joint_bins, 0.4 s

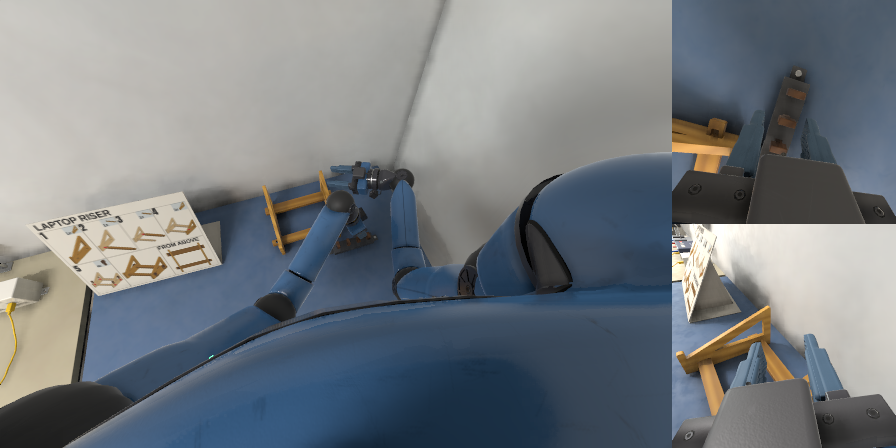R joints 20 8 92 76 -80 -92, 577 -169 223, 53 83 -20, 84 -48 24, 42. L joints -47 22 80 12 -86 -34, 418 -213 101, 2 -33 -94, -99 -14 2, 41. Torso joints 724. Base. Camera 91 -20 851, 44 -14 -89, -31 -95 0

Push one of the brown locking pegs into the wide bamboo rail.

127 128 130 126 130 130 115 122 132 105 135 151 104 111 128 128 128 128
